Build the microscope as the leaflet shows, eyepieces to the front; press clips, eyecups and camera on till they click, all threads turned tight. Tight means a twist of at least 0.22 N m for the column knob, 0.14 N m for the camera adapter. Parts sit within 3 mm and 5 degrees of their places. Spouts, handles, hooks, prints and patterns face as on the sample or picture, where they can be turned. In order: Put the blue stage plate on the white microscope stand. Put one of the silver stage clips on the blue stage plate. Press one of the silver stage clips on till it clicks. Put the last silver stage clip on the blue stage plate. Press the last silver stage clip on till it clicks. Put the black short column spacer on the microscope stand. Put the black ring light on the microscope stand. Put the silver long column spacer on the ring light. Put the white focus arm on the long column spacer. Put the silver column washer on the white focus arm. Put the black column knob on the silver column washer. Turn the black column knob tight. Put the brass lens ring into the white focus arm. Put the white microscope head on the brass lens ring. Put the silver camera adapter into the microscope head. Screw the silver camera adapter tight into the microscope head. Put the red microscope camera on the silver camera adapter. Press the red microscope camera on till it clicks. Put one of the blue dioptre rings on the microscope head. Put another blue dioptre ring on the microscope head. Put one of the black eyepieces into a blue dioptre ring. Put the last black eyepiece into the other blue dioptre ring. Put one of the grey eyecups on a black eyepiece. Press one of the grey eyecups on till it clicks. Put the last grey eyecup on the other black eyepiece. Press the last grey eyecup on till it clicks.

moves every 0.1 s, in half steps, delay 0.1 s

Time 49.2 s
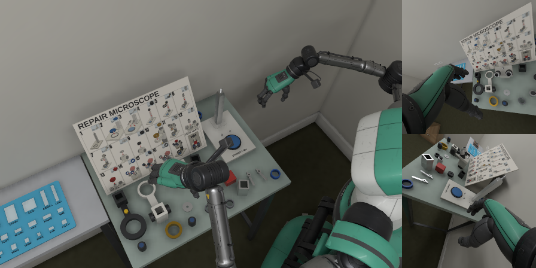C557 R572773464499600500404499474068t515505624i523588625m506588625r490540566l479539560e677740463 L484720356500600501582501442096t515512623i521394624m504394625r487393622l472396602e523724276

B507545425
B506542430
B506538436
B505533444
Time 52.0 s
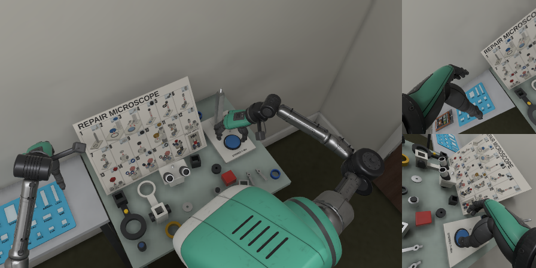C557 R529773423500600500402500518068t515505624i523588625m506588625r490540566l479539560e622740376 L402721364500600501548501413096t515512623i521394624m504394625r487393622l472396602e402724275

hold
hold
hold
hold
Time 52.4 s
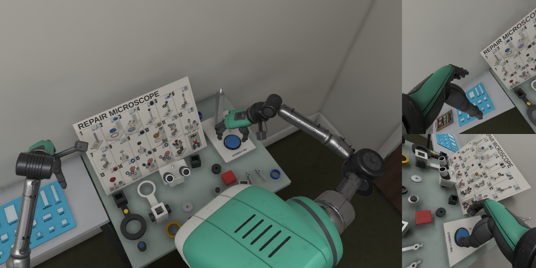C557 R529773423499600500402499519068t515505624i523588625m506588625r490540566l479539560e622740376 L403720364500600501548501412096t515512623i521394624m504394625r487393622l472396602e402724276

hold
hold
E497499
E479491
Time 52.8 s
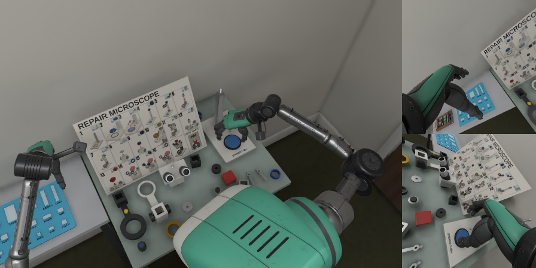C557 R529773423499600500402499519068t515505624i523588625m506588625r490540566l479539560e622740376 L402720364500600501548501412096t515512623i521394624m504394625r487393622l472396602e402724275

E449477
E417463
E398454
E398455
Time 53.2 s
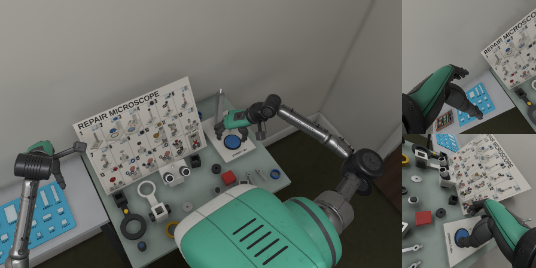C557 R529773423499600500402499519068t515505624i523588625m506588625r490540566l479539560e622740376 L402720364500600501548501412096t515512623i521394624m504394625r487393622l472396602e402724275

E419464
hold
hold
hold
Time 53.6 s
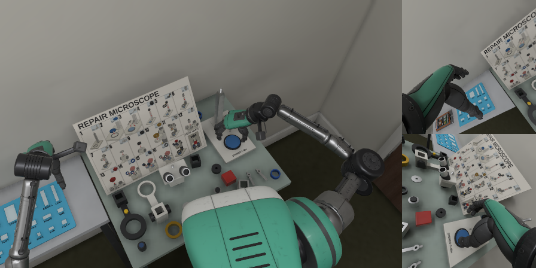C557 R529773423499600500402499519068t515505624i523588625m506588625r490540566l479539560e622740376 L402720364500600501548501412096t515512623i521394624m504394625r487393622l472396602e402724275

hold
hold
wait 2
R502500498500498500500t500504500i500497500m500497500
R505504495502496500500i500498500m500498500r500500499l500500499
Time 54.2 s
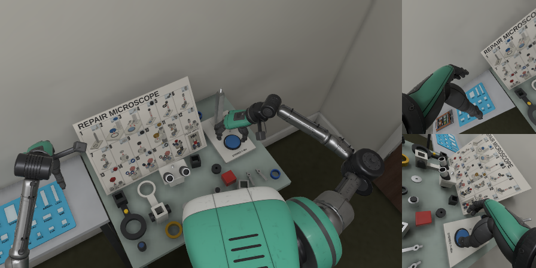C557 R529773423499600500402499519068t515505624i523588625m506588625r490540566l479539560e622740376 L402720364500600501548501412096t515512623i521394624m504394625r487393622l472396602e402724275

R510508487502492500500t500502500m500498500r500499500l501500500
R515512480504486501500t500504500i500495500m500495500r500499500
R523518471506480501500t500504500r500500501l500500501
R530526462506474501500t500507500i500493500m500493500
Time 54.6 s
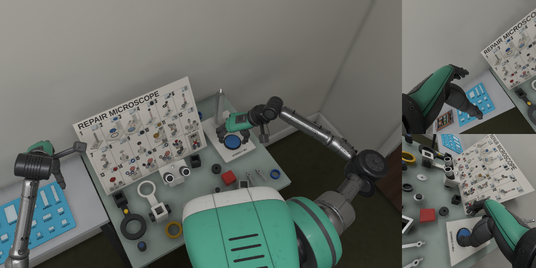C557 R531775421499600502401499512061t515509624i523585625m506585625r490540566l479539559e625739374 L402720364500600501548501412096t515512623i521394624m504394625r487393622l472396602e402724275

R535530457506470501500t500505500m500495500r500501500
R538532454508466499500t500506500i500493500m500493500
R540534452508464499500t500509500
R540534452508466501500t500506500i500493500m500493500
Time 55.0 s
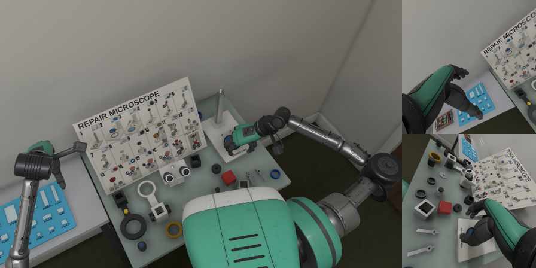C557 R538781412498600507400499490047t515516624i523578626m506577626r490540566l478539560e631731367 L402720364500600501548501412096t515512623i521394624m504394625r487393622l472396602e402724275

R536532455508468501500t500509500i500495500m500495500
R532532463508472501500t500505500i500493500m500493500
R523534473504480501500m500495500
R513536484502488500500t500504500i500494500m500494500
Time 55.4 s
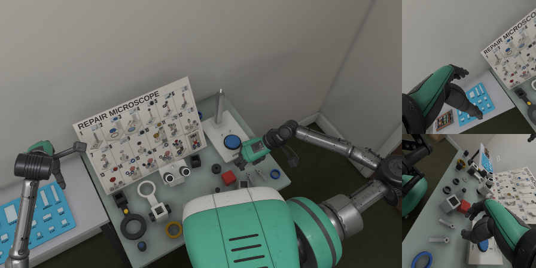C557 R545788403495599513405499467030t515525625i523570626m506570626r490541566l478539560e635722360 L402720364500600501548501412096t515512623i521394624m504394625r487393622l472396602e402724275

R505528495t500504500i500495500m500495500
R502516498t500501500i500499500m500499500
Rt500505499i500497499m500497499r500500499l501500499
Rt500502500i500499500m500499500r500499500l501500500
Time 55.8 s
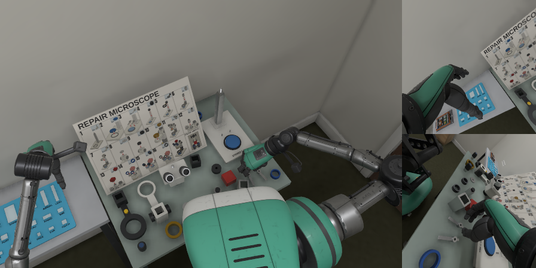C557 R547794401494599513407499462020t515528625i523564626m506564626r490541566l478539560e635722359 L402720364500600501548501412096t515512623i521394624m504394625r487393622l472396602e402724275

Rt500504499i500497499m500498499r500500499l500500499
Rt500506498i500496499m500497499r500500497l500500498
Rt500499500i500501500m500501500r499500500l500500501
Rt500498501i500502501r500500501l500500501
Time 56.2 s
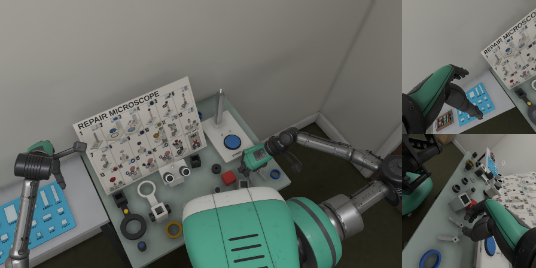C557 R547794401494599513407499462014t515533624i523561625m506562625r490540565l479539559e635722359 L402720364500600501548501412096t515512623i521394624m504394625r487393622l472396602e402724275

R500500500m500502501
hold
hold
R500504500
R500508500
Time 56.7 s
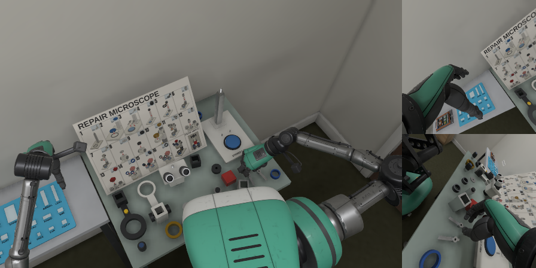C557 R547794401494599513407499462018t515531624i523563626m506563625r490540566l478539560e635722359 L402720364500600501548501412096t515512623i521394624m504394625r487393622l472396602e402724275

R502516500
R502524502
R500528502
R500526500
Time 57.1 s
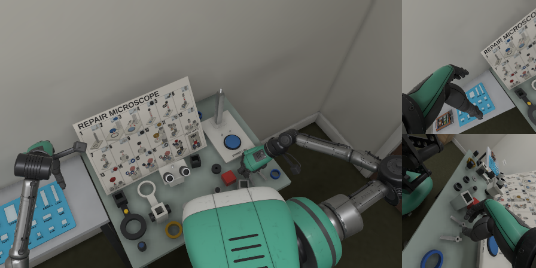C557 R547798401494599513407499462017t515531624i523563626m506563625r490540566l478539560e635723360 L402720364500600501548501412096t515512623i521394624m504394625r487393622l472396602e402724275

R500518500
R500510500
hold
hold
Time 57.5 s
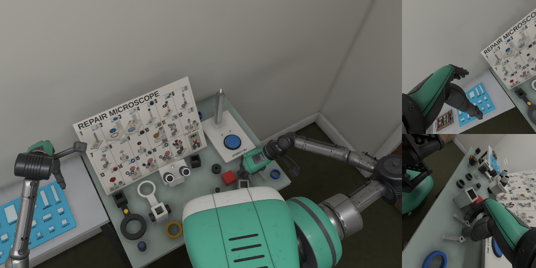C557 R547802401494599513407499462017t515531625i523563626m506563625r490540566l478539560e635725361 L402720364500600501548501412096t515512623i521394624m504394625r487393622l472396602e402724275

Rt500504500i500497500m500497500
Rt500506500i500494500m500495500
Rm500495500
Rt500505500i500494500m500495500
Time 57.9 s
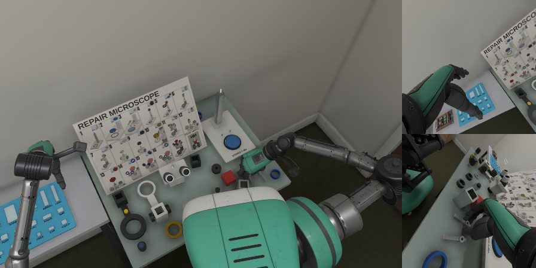C557 R547802401494599513407499462010t515534625i524560626m506560626r490540566l478539560e635725361 L402720364500600501548501412096t515512623i521394624m504394625r487393622l472396602e402724275

Rt500500499i500499500m500495500
Rt500502499i500497499m500499499
Rt501506498i499497498m500499498r500500499l500500499
Rm500500499r500500497l501500498
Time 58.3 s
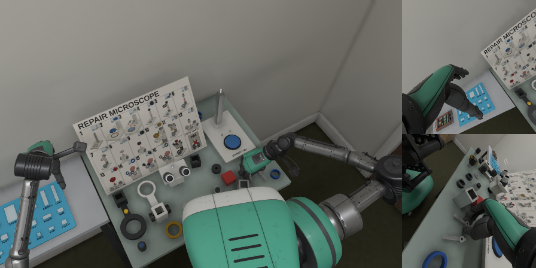C557 R547802401494599513407499462008t515534625i524557626m506557626r490540566l478539560e635725361 L402720364500600501548501412096t515512623i521394624m504394625r487393622l472396602e402724275

Rl501500497
Rr500500497
hold
hold
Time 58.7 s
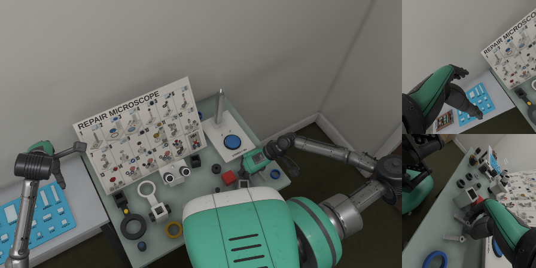C557 R547802401494599513407499462008t515535624i524558625m506558625r490540562l479539557e635725361 L402720364500600501548501412096t515512623i521394624m504394625r487393622l472396602e402724275

R500496500m500498499r500501499l500501499
R500490500
R500480500
R497472504
R488468522500498500500
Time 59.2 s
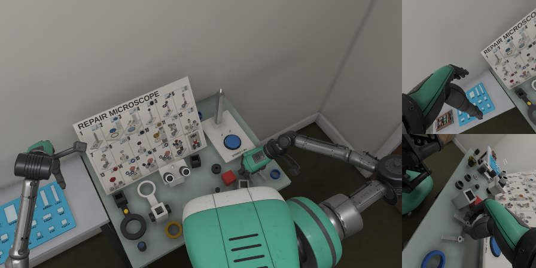C557 R547799401494599513407499462007t515535624i524558625m506558625r490541562l479540556e635724361 L402720364500600501548501412096t515512623i521394624m504394625r487393622l472396602e402724275

R477470543500496500500
R463478563500494500500
R455482578500492500500
R452482585500492500500
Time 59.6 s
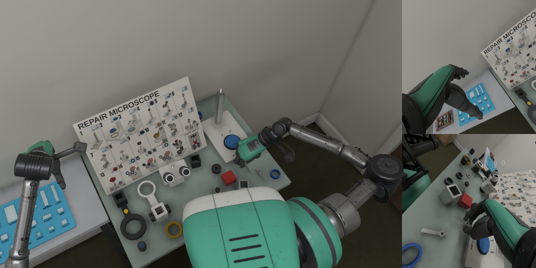C557 R541794412493599513409499459007t515535624i524558625m506558625r490541562l479540556e631732366 L402720364500600501548501412096t515512623i521394624m504394625r487393622l472396602e402724275

R451480587500492498500e423568564
R449480587500492498500e415548563
R450480585502492500500
R454486580502492500500
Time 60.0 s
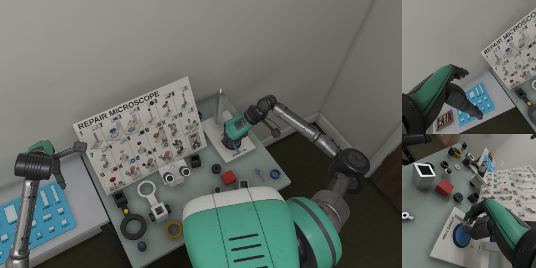C557 R531790430493599512411499454007t515535624i524558625m506558625r490541562l479540556e615748380 L402720364500600501548501412096t515512623i521394624m504394625r487393622l472396602e402724276

R460494570502492500500
R472510548
R486524526
R496524510
